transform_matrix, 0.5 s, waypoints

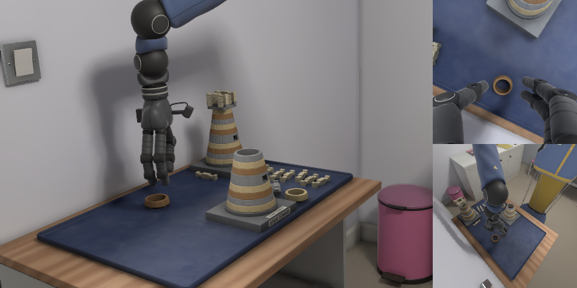R 852 -11 97, -2 0 -100, -42 91 0, 66, tips 0 -45 176, 15 44 178, -15 44 178. Base. Camera -23 945 515, 58 -77 -27, -81 -58 -7
matrix: -0.909 -0.417 -0.016 0.852 -0.417 0.909 -0.005 -0.011 0.017 0.002 -1.000 0.097; gripper: 0.066; thumb: 0.000 -0.045 0.176; index: 0.015 0.044 0.178; middle: -0.015 0.044 0.178
base: 0.000 0.000 0.000

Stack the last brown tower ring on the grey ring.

matrix: -0.909 -0.417 -0.002 0.879 -0.417 0.909 -0.005 -0.006 0.004 -0.003 -1.000 0.065; gripper: 0.067; thumb: 0.000 -0.044 0.176; middle: -0.015 0.045 0.178
